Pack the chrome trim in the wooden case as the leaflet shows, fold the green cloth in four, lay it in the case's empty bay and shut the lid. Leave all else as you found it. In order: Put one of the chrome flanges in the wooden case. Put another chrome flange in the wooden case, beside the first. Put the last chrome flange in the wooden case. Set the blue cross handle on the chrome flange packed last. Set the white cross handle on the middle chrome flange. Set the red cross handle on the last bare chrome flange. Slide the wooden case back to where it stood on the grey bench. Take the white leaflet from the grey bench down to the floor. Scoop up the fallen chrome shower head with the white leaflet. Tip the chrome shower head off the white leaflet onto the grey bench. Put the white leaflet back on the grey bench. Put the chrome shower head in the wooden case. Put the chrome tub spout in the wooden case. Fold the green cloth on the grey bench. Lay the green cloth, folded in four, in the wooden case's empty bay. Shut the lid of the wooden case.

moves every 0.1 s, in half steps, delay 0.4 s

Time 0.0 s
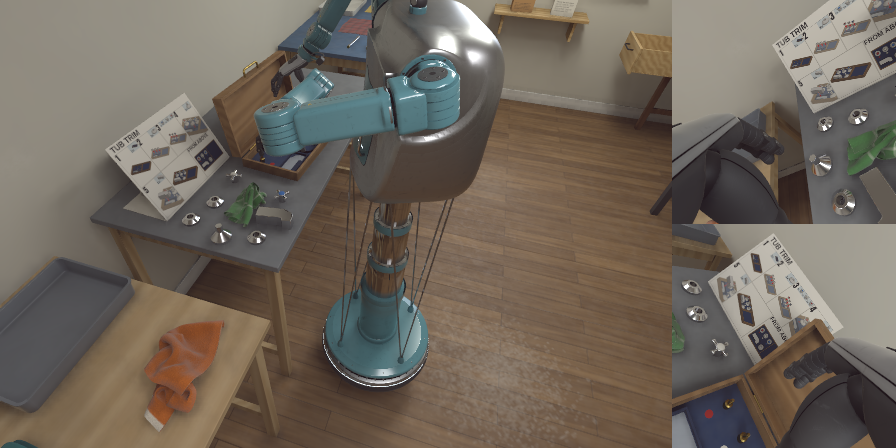C543 R465671607500600500400500493096t515488623i521606624m504606625e530567627 L466665505500600500600500507096t515512623i521394624m504394625e477606436

hold
R496492498 L496492488
R489480496500498500500 L491480469500502500500
R480462490500496500500 L485464444500504500500
R474448485500494500500 L479452423500506500500
R470438483500494500500 L478444411500508500500e511452402
R467432483500492500500 L478442408500508500500e520448397
R464430482500492500500 L477442410500508500500
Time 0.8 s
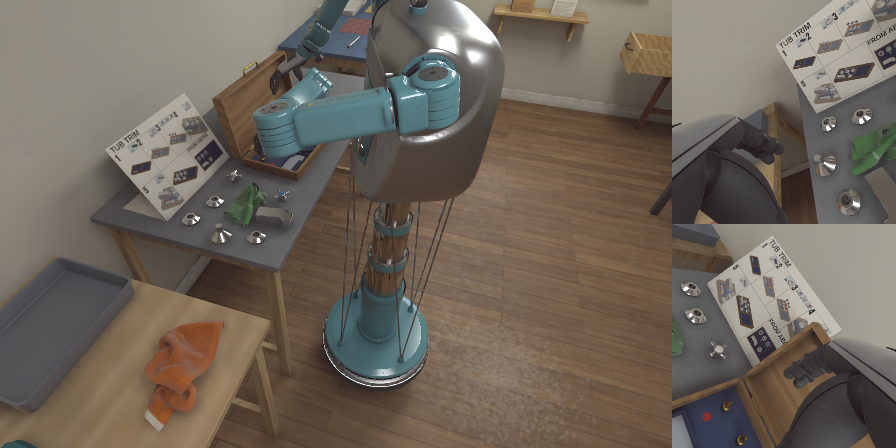C543 R462667606500600500400500492096t515488623i521606624m504606625e529563625 L465661499500600500600500506096t515512623i521394624m504394625e477603429

R462430483500492500500 L475442411499508498500
R464432482500492500500 L477442410499506498500
R464430482500494500500 L477442410500506500500
R464430482500494500500 L477442410500508500500e562464413
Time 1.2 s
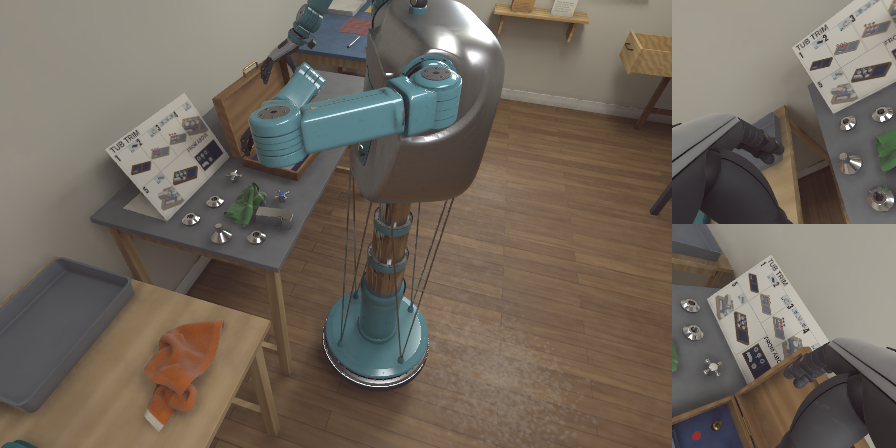C543 R456654602500600500401500487096t515488623i521606624m504606625e524550618 L460649480500600500600500500096t515512623i521394624m504394625e481594407

R464430482500492500500e490470467 L476440408500508500500e568464421
R464430485500492500500e487458447 L477442410500506500500
R462426486500492500500e488460444 L476442412500506500500
R460428480500492503500e499474466 L477442410499506498500
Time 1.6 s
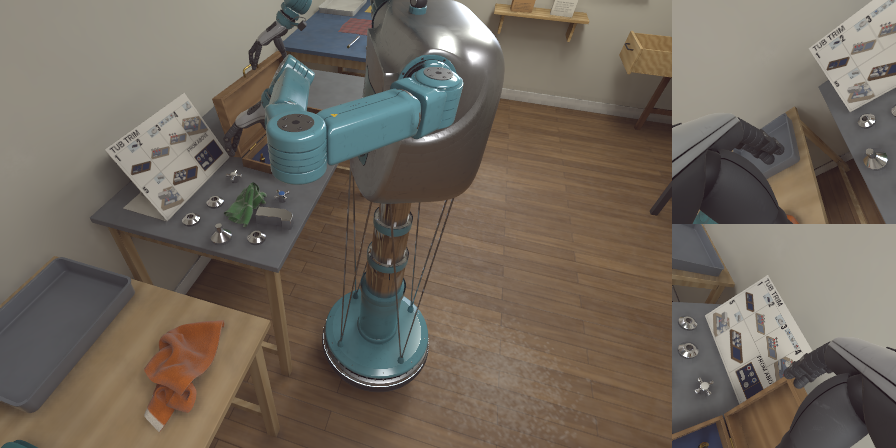C543 R448639599500600500402500481096t515488623i521606624m504606625e519538606 L455636461500600500600500495096t515512623i521394624m504394625e493586387

R467436483500494500500e508490491 L476442408500508500500
R473446491500496500500e509496498 L479450423498506501500
R480458493500496500500e506498498 L484460439498504501500
R486474495e503500500 L489474463
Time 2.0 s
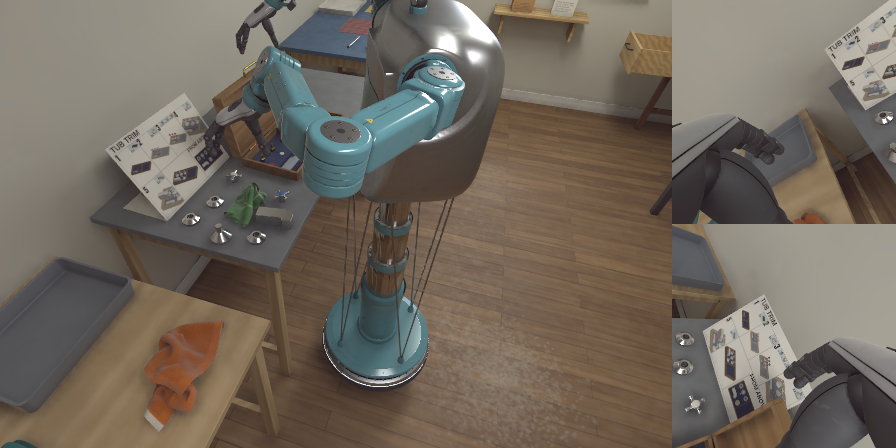C543 R440624595500600500403500476096t515488623i521606624m504606625e518531597 L450624442500600500599500490096t515512623i521394624m504394625e507581374

L494488482500502500500
L498498497
hold
hold
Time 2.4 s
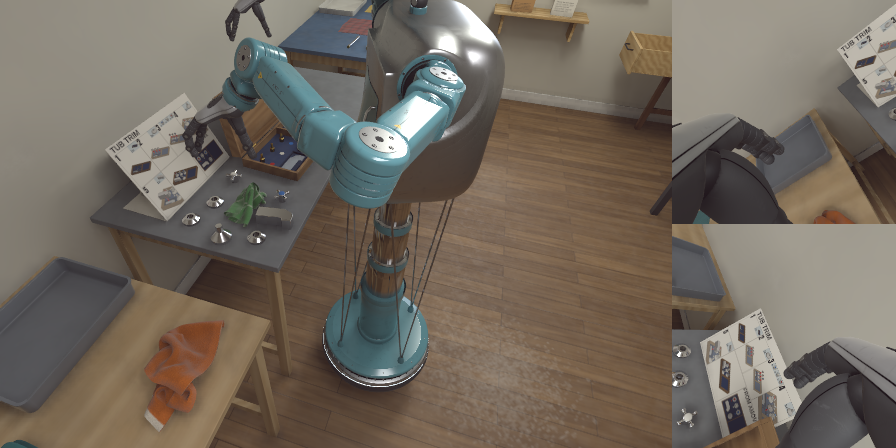C543 R436615593500600500404500473096t515488623i521606624m504606625e519530597 L447615429500600500599500486096t515512623i521394624m504394625e516580369

hold
hold
R499502498 L500502500
R500508500e500508500 L500508500e496514501
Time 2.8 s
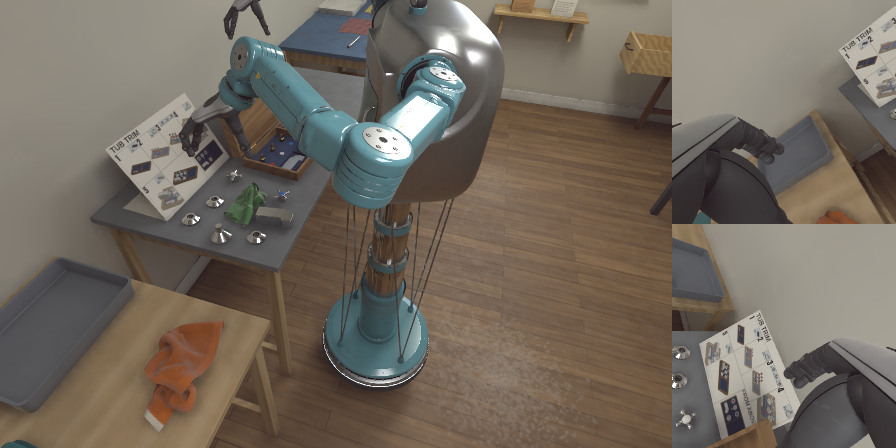C543 R436615593500600500404500473096t515488623i521606624m504606625e519530597 L446615428500600500599500486096t515512623i521394624m504394625e516580368

R500516500e500516500 L500516500e496530501
R500524500e500524500 L500526500e493540500
R500530500e499530498 L500530500e493544500
R500538500e499538498 L500538500e493550500
R500546500e498544501 L500546500e493556500
R498552501e497546502 L498552501e493560500
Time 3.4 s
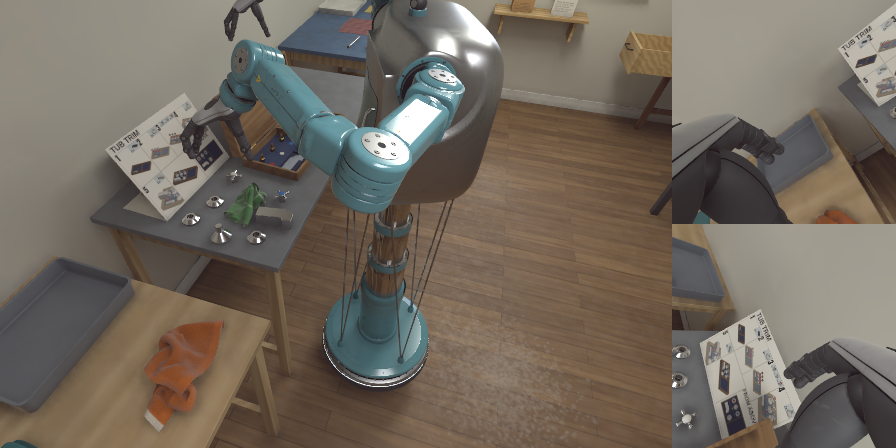C543 R435617593500600500404500473096t515488623i521606624m504606625e519533597 L446617428500600500599500486096t515512623i521394624m504394625e515585368

R498554501e495546504 L500554500e494560499
R500548500e497544502 L500548500e494554499
R500542500e500542500 L500542500e494548499
R500544500e498542501 L500544500e493550500
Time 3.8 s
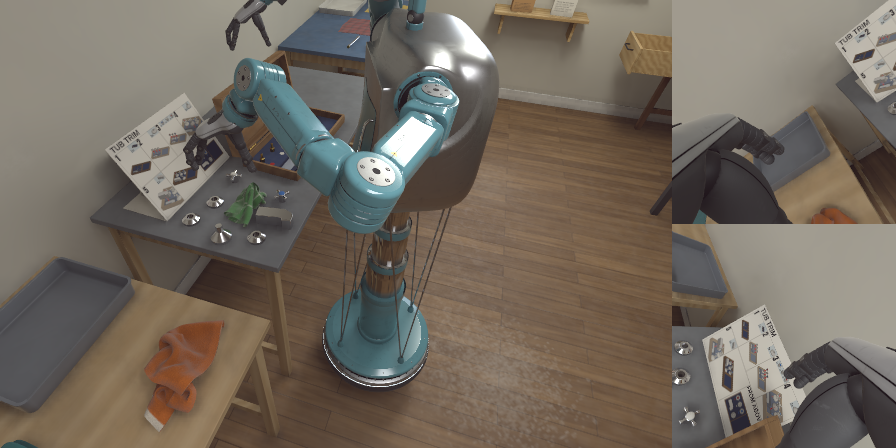C543 R436626593500600500404500473096t515488623i521606624m504606625e518542597 L446626428500600500599500486096t515512623i521394624m504394625e514597368

R500542500e497540500 L500542500e494550499
R499542498e498540501 L499542498499500498500e494548499
R499540498e500540500 L499540498e494546499
R500542500e498542501 L500544500e494548499
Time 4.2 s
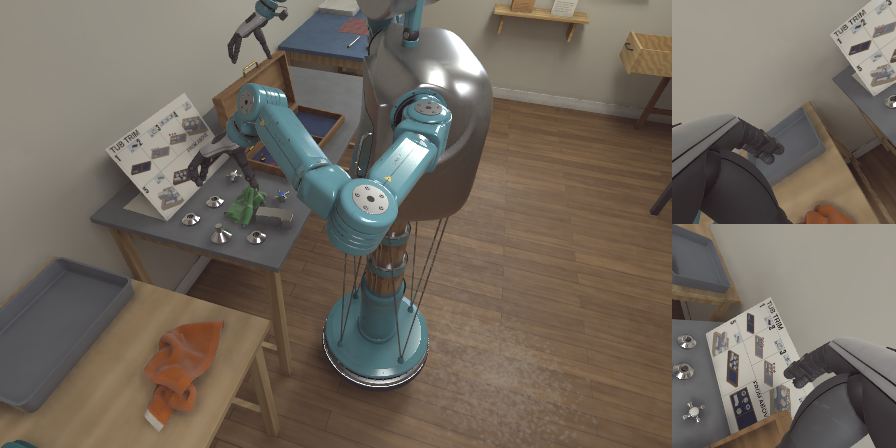C543 R435636593500600500404500473096t515488623i521606624m504606625e518551598 L446636428500600500599500486096t515512623i521394624m504394625e514608368

R500542500e499540498 L500542500e494548499
R500542500e499540498 L500540500e494548499
R500540500e500540500 L500540500e494548499
R500542500e498542501 L500544500e496548498
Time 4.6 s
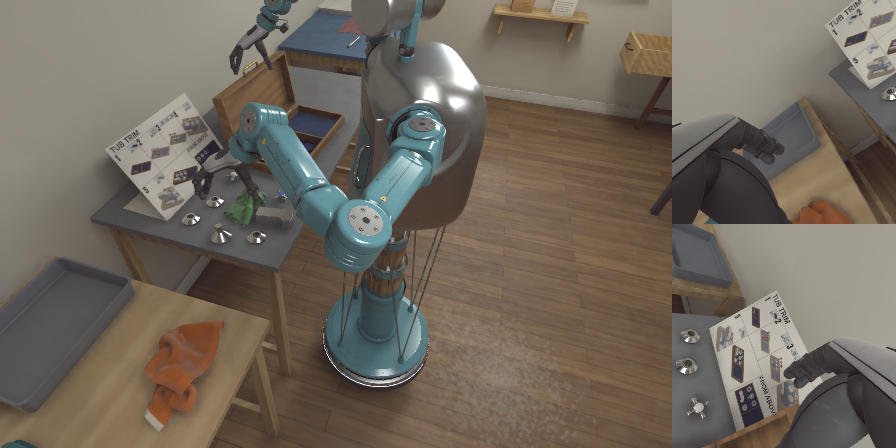C543 R435645593500600500404500473096t515488623i521606624m504606625e518560598 L446645428500600500599500486096t515512623i521394624m504394625e512618368

R500544500e498542501 L498542501e494548499
R500542500e497542500 L498542501e493548498
R498542501e497542500 L500544500e493550498
R500542500e497542500 L502544499e493550498
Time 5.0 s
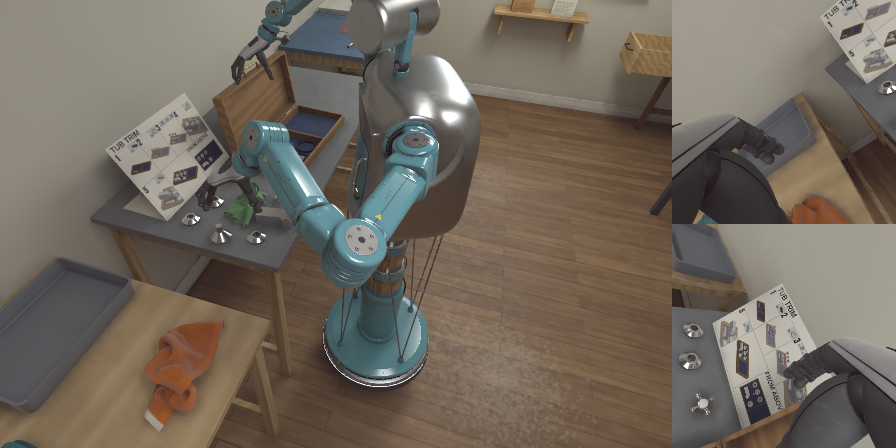C543 R435654593500600500404500473096t515488623i521606624m504606625e517568598 L446654428500600500599499486096t515512623i521394624m504394625e511629368

R500544500e498542501 L500544500e493550498
R500542500e498542501 L498540501e493548498
R500544500e498542501 L500542500e493548498
R500542500e498542501 L500544500e493550498
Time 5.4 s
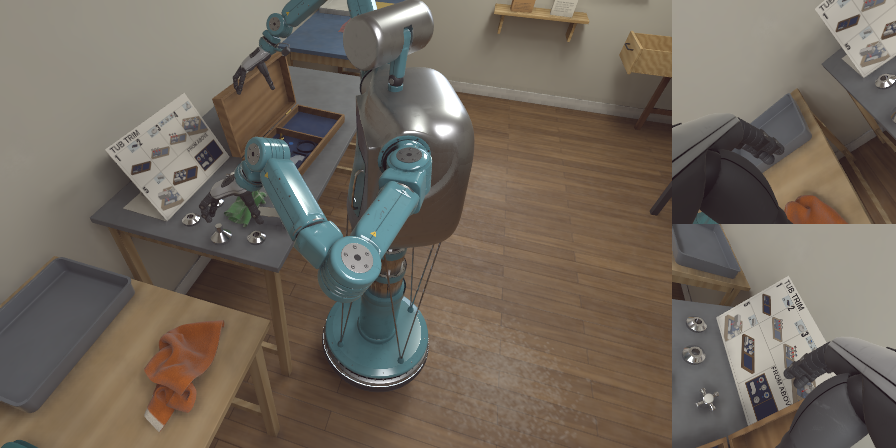C543 R435663593500600500404500473096t515488623i521606624m504606625e517577598 L446664428501600500599499486096t515512623i521394624m504394625e510639367

R500540500e497540500 L499542498e493548498
R500540500e497540500 L499540498e493546498
R500540500e497540500 L500540500e493546498
R500542500e498542501 L501542502e493548498
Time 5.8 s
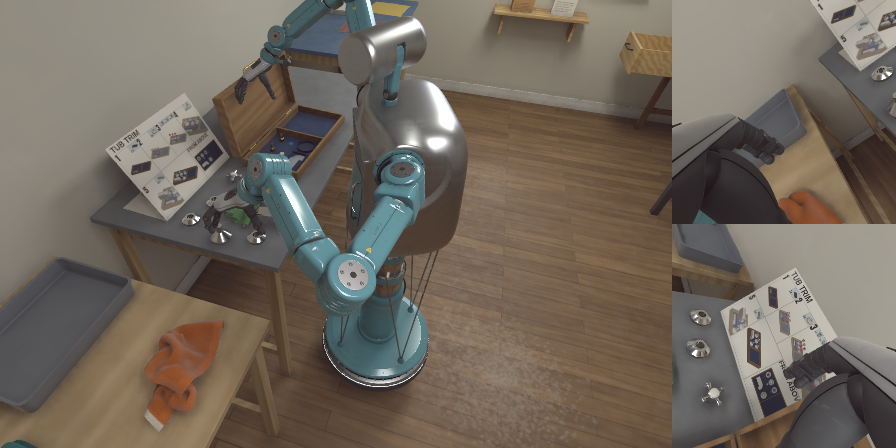C543 R435673593500600500404500473096t515488623i521606624m504606625e517586598 L446672428500600500599500486096t515512623i521394624m504394625e508649367

R500542500e498542501 L500542500e493548498
R500542500e498542501 L500540500e490548497
R500540500e500540500 L500540500e490548497
R500540500e500540500 L500540500e490548497
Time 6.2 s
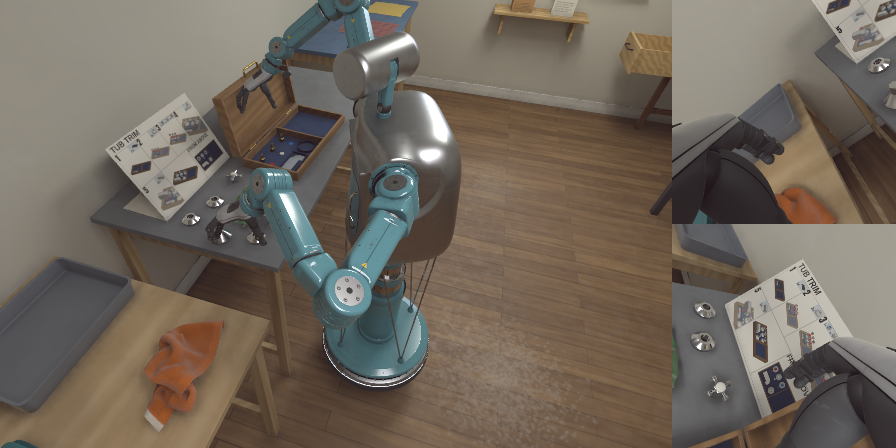C543 R435681593500600500404500473096t515488623i521606624m504606625e517594598 L446681428500600500599500486096t515512623i521394624m504394625e507659367

R500538500e500540500 L500540500e490548497
R500534500e503540500 L501536502e489548498
R502528499e508538497 L501528502e486544498
R503522500e506528495 L502520499e487536500
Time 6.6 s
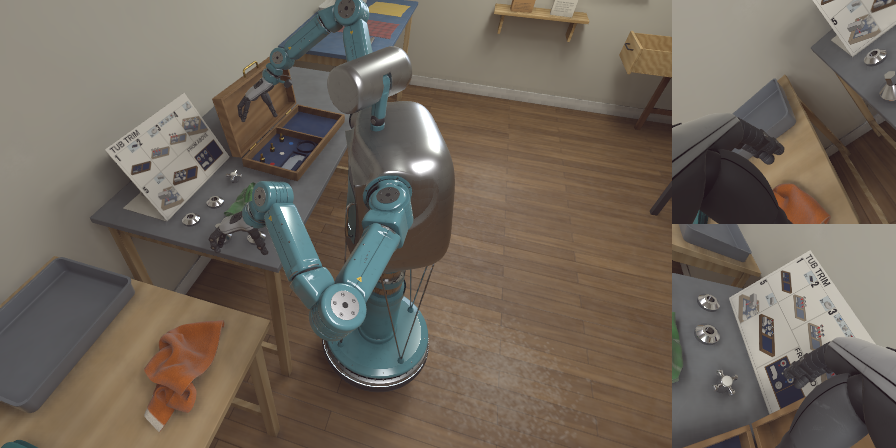C543 R435690593500600500404500473096t515488623i521606624m504606625e517603598 L446690428500600500599500486096t515512623i521394624m504394625e505669366

R501512502e503516498 L502512499e493524500
Re501506502 Le498512501
L501502502
L500502500500500500500
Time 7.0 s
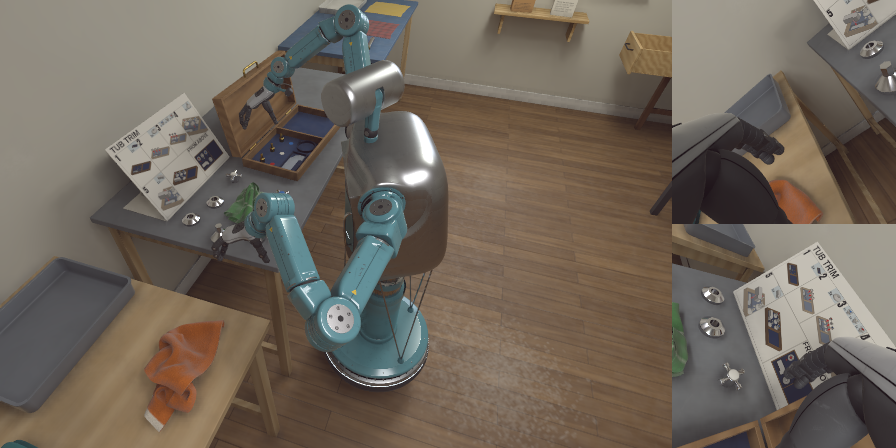C543 R435697593500600500404500473096t515488623i521606624m504606625e518610598 L446697428500600500599500486096t515512623i521394624m504394625e502678366

hold
R502502499 L500502500
hold
B500502495
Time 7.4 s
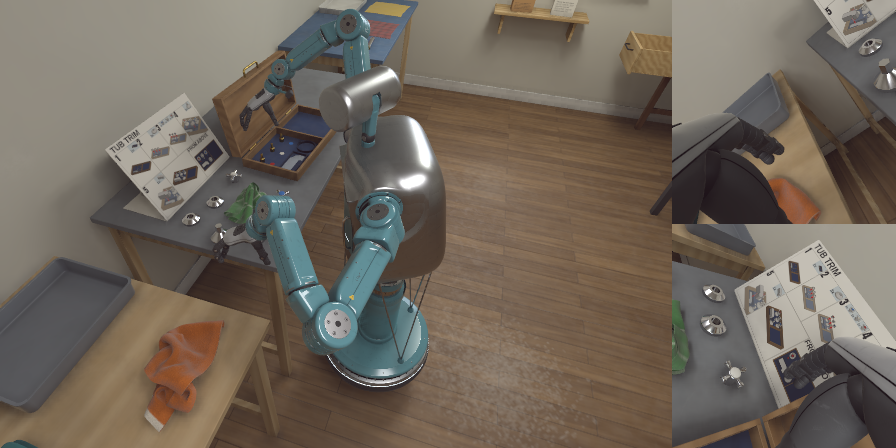C543 R435697593500600500404500473096t515488623i521606624m504606625e518611598 L446697428500600500599500486096t515512623i521394624m504394625e502680366

B502506482
B504512465
B505517450
B505519441
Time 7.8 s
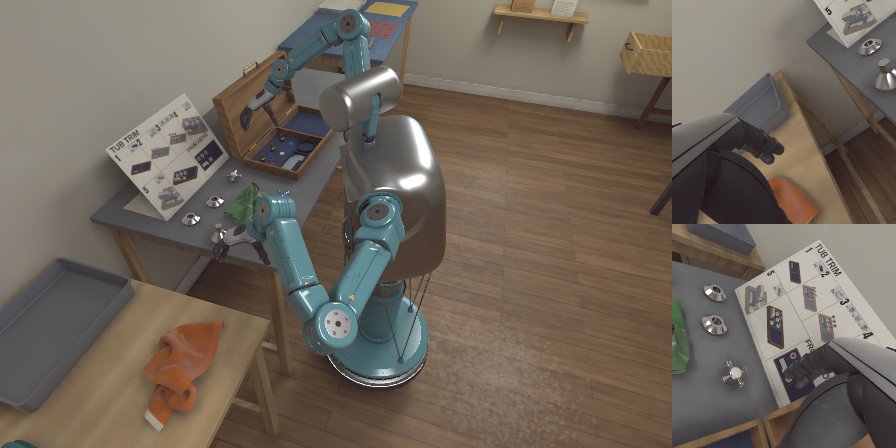C543 R436697593500600500404500473096t515488623i521606624m504606625e519611598 L446697428500600500599500485096t515512623i521394624m504394625e501680366

R500500500 B506519441
B505518448
B504513461
B502507478
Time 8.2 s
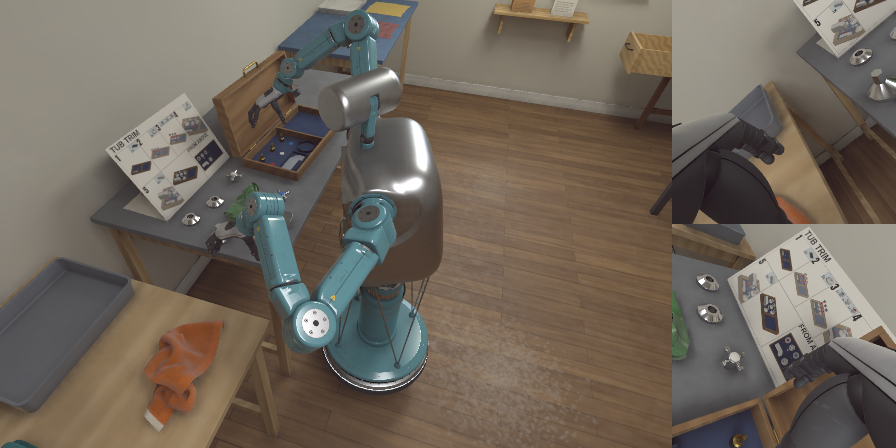C543 R447697600500600500401500485096t515488623i521606624m504606625e532611595 L438698436500600500596500474096t515512623i521394624m504394625e482680368

hold
hold
hold
hold
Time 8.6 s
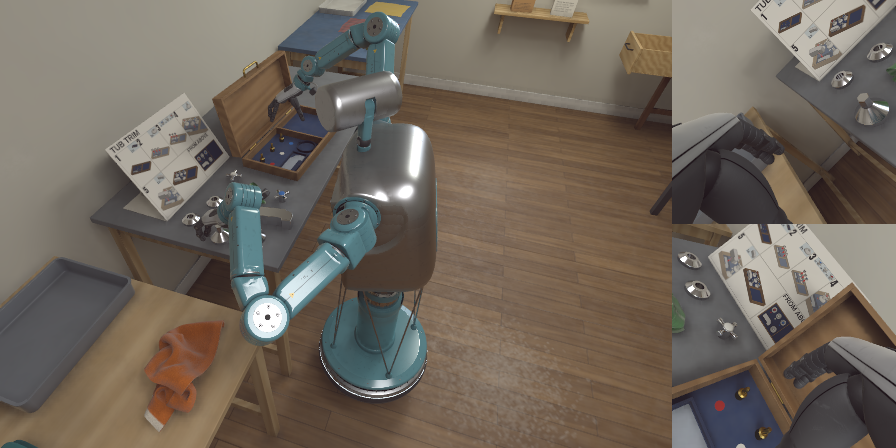C543 R461697607500600500400500499096t515488623i521606624m504606625e543611591 L428698446500600500592500460096t515512623i521394624m504394625e465680371

hold
hold
R498500501500500503500
R498498504498502507500
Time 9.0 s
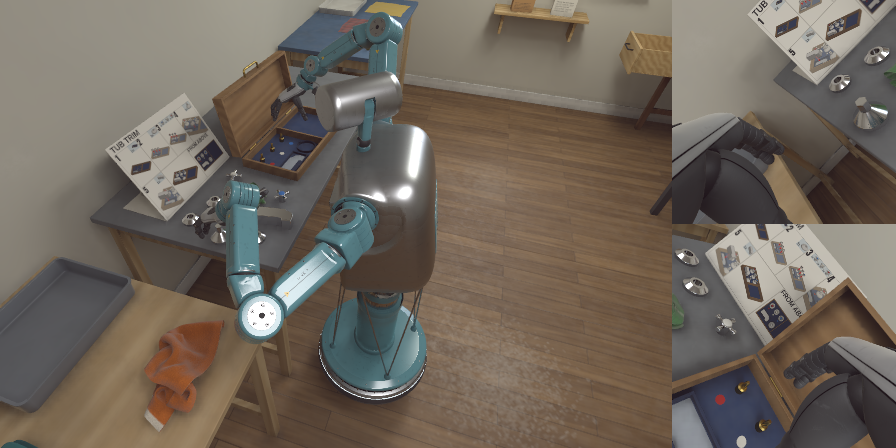C543 R461697608500600500400500499096t515488623i521606624m504606625e543611591 L428698446500600500592500460096t515512623i521394624m504394625e465680371

R495496506496504515500
R491494512492506523500e535526526
R489492516492508529500e544536535
R486494518491512534500e551550541
R482498516489516538500e553564547
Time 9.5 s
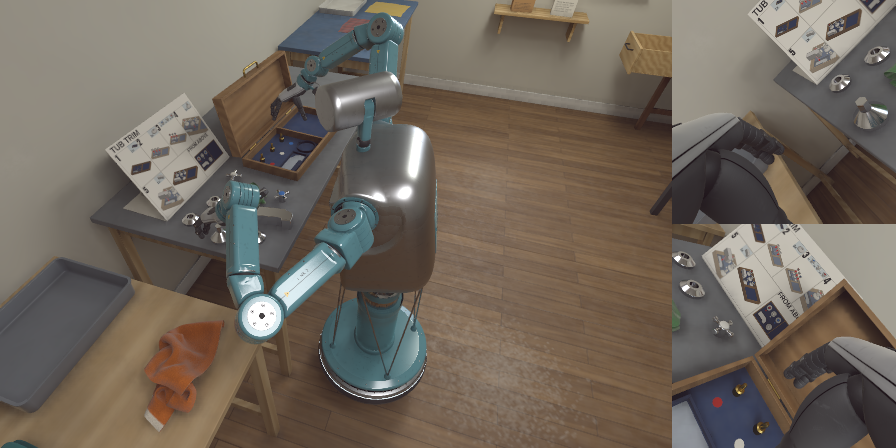C543 R461697609495600499400495501096t515488623i521606624m504606625e545613593 L428698446500600500592500460096t515512623i521394624m504394625e465680371

R481504514488518537500
R476510508488518534500
R472520496486518531500e532606556
R467530480485516524500e518616554
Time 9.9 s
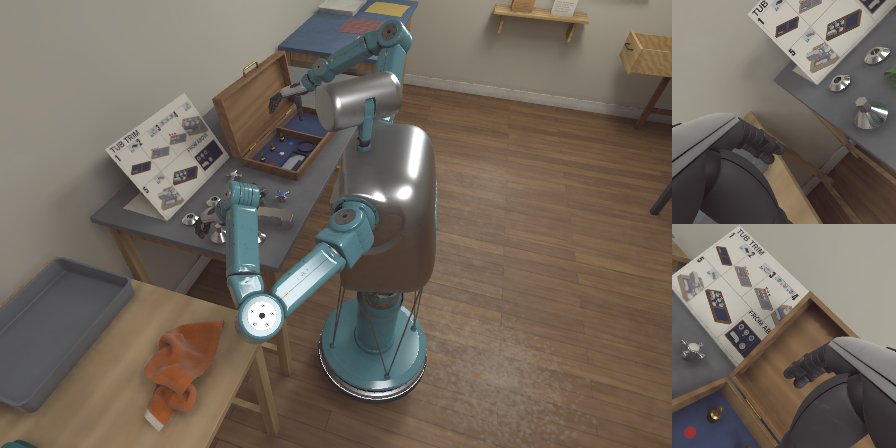C543 R457696612470595493405471510096t515488623i521606624m504606625e555623601 L428698446500600500592500460096t515512623i521394624m504394625e465680371

R461538459485512514500e497618550
R458544434487504502500e473614543
R455544411491494494500e453608538
R458542389494484489500e436598531
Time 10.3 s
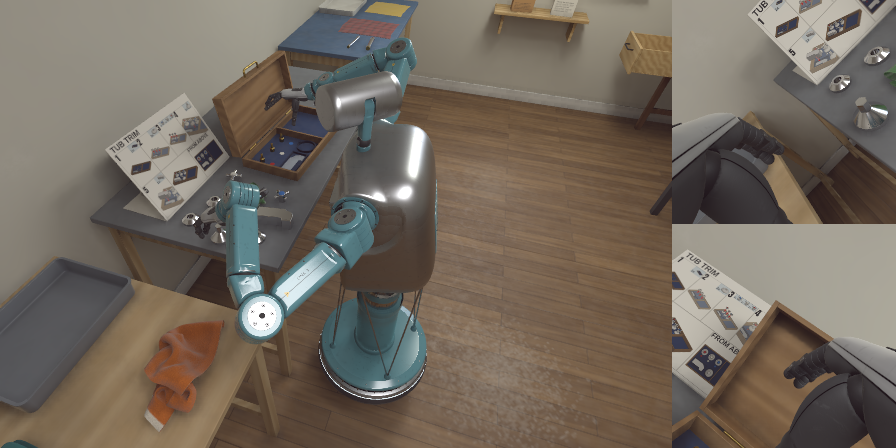C543 R450699611449585489416453526096t515488623i521606624m504606625e562644612 L428698446500600500592500460096t515512623i521394624m504394625e465680371

R465536368501474484500e418582522
R478528358508466481500e407566513
R493520358514460479500e404548505
R507514367520456480500e403528498
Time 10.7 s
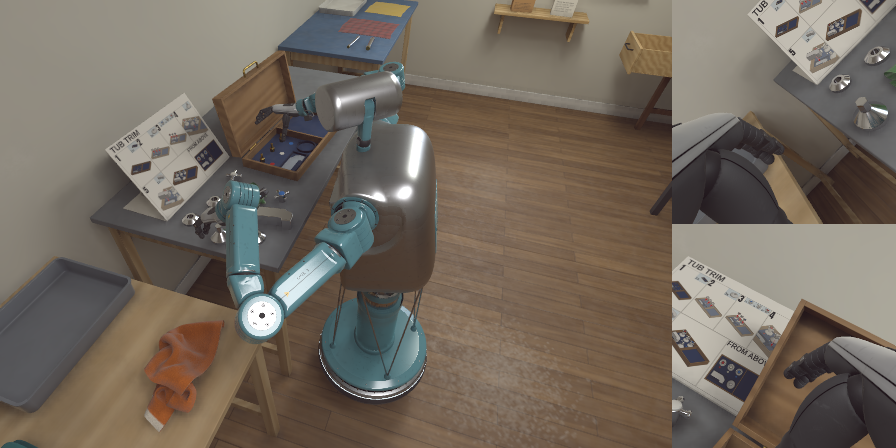C543 R441708593451585481414457527096t515488623i521606624m504606625e553667620 L428698446500600500592500460096t515512623i521394624m504394625e465680371

R519512380524454482500e410514493
R526510398525456483500e416504488
R530506417525460486500e428496487
R529504438522466489500e442492486
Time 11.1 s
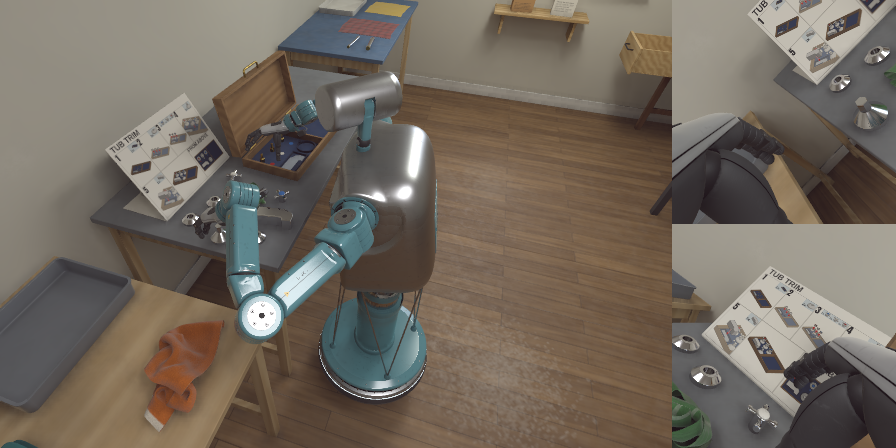C543 R440713563470593479405469498096t515488623i521606624m504606625e533678622 L428698446500600500592500460096t515512623i521394624m504394625e465680371

R525504456517472492500e459492489
R517504472512480496500e474492492
R510502487508490497500
hold
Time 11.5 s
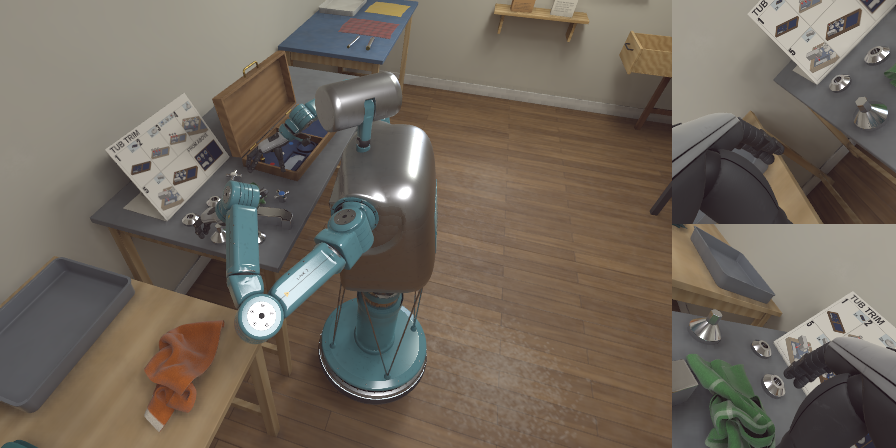C543 R446715545485598490408482466096t515488623i521606624m504606625e518678619 L428698446500600500592500460096t515512623i521394624m504394625e465680371

hold
hold
hold
Ri498500500m500487500
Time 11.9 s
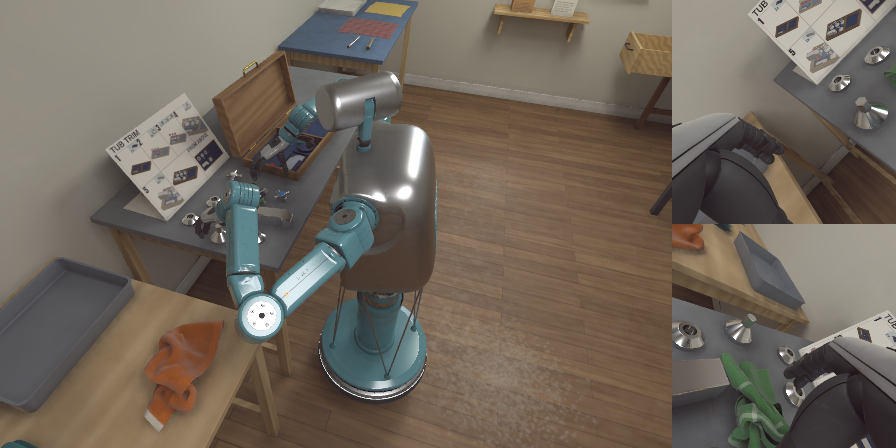C543 R449715542488599495411487456096t515488623i521606624m504606625e514676618 L428698446500600500592500460096t515512623i521394624m504394625e465680371

Ri496500500m500461491
Ri495500500m501444468
Rm502454454
Ri498500500m502477460
Rm501494479
hold
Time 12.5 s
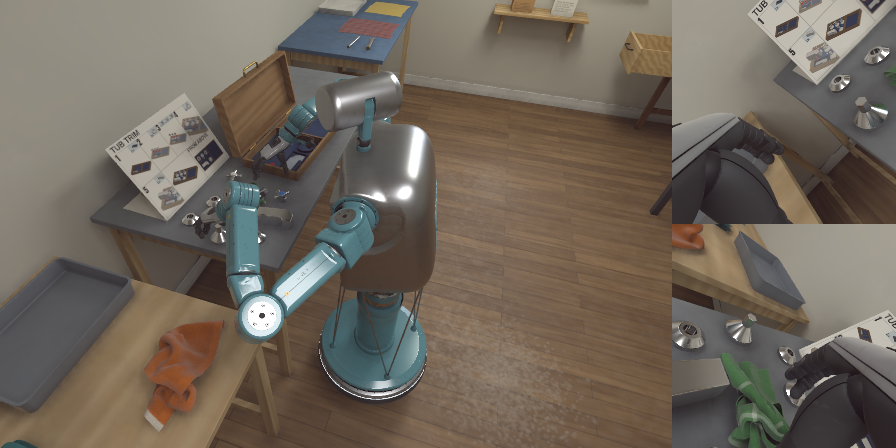C543 R449715542488599494411487456083t515488623i518606624m504566614e514676618 L428698446500600500592500460096t515512623i521394624m504394625e465680371

hold
R476506498t500504501i500496501
R450512497500500497500t500510501i500490501
R424518495501498494500t500508502i500493502
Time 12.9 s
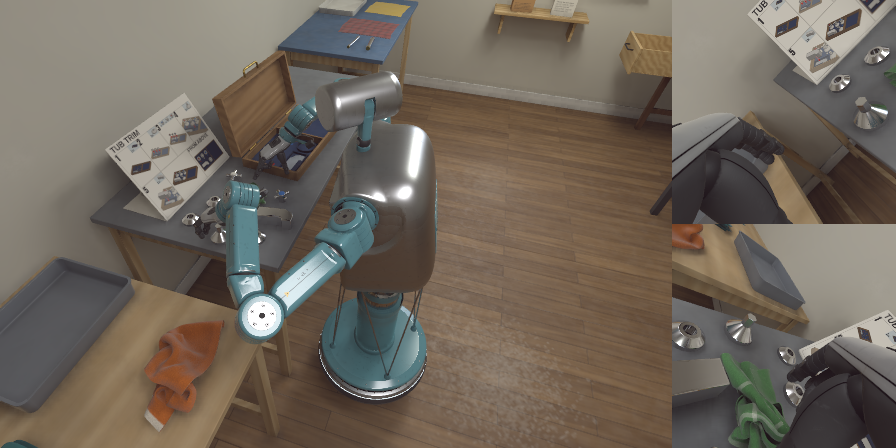C543 R449715542488599494411487456072t515488623i516605624m506543575e514676618 L428698446500600500592500460096t515512623i521394624m504394625e465680371

R406520496502498493500t500520503i500481503m500500497
R396522496504498495500t500503500i500497500m500500499
R394524495504498495500t500509501i500491501m500500499
R391524495504498495500t501522499i501479499m500500498e426500448
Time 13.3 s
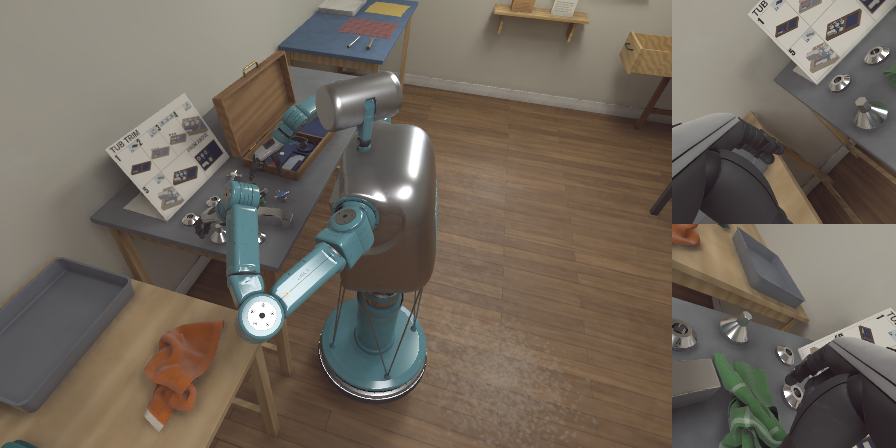C543 R440718542490599495411489456060t515496625i516597625m506543575e507678615 L428698446500600500592500460096t515512623i521394624m504394625e465680371

R391524495504498495500t500496499i500505499m500500501e429500443
R394524495504498495500t500504499i500497499m501500500
R401526495504498495500t499496498i499504498m500500502
R423532498503498498500t500497499i500502499
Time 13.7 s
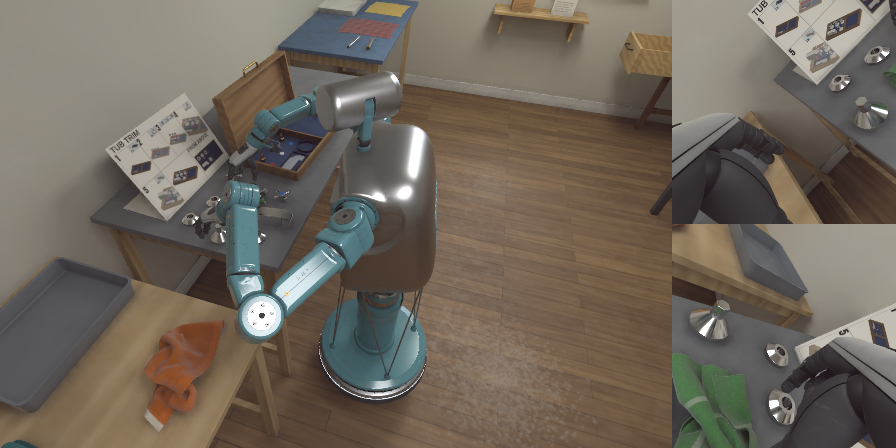C543 R418723541496600497411495454038t515510626i516583627m506543573e492680606 L428698446500600500592500460096t515512623i521394624m504394625e465680371

R452534499t500489499i500511499
R477524500501500502500t500489500i500511500
hold
hold
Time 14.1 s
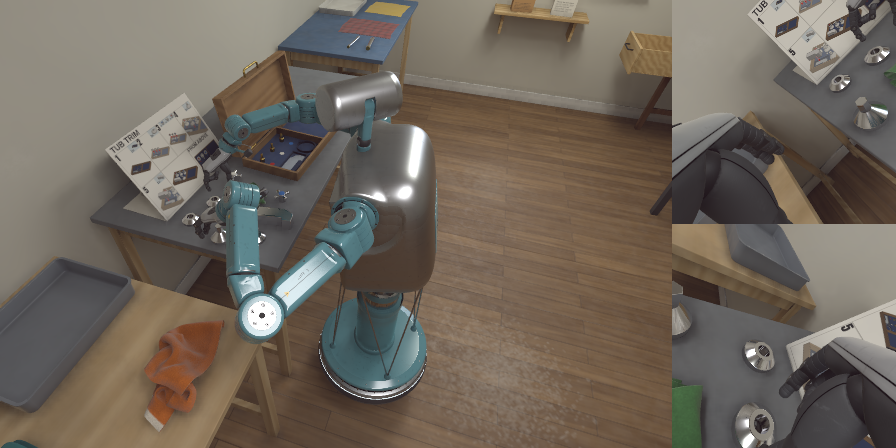C543 R398728540500600499412500453038t515510625i515583626m506543574e479681593 L428698446500600500592500460096t515512623i521394624m504394625e465680371

hold
hold
R500514503
R498530504
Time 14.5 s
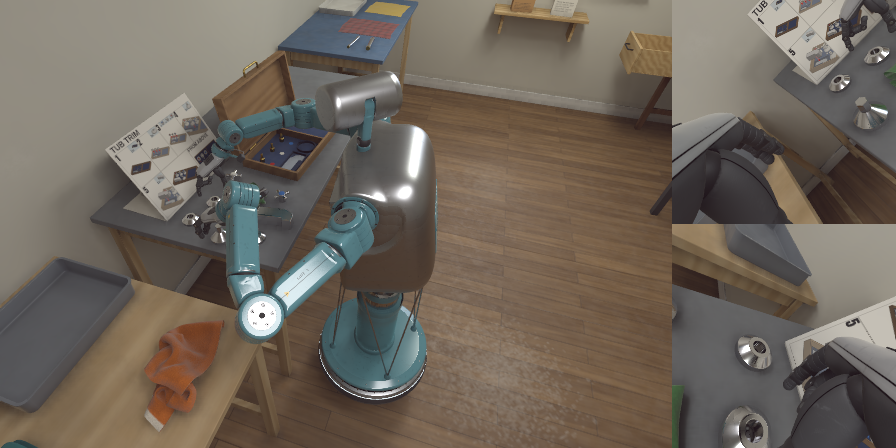C543 R395731540500600500412500453054t515499625i515594626m506543574e477683590 L428698446500600500592500460096t515512623i521394624m504394625e465680371

R498544504
R500548503
R501542502
R500532500
R500524500
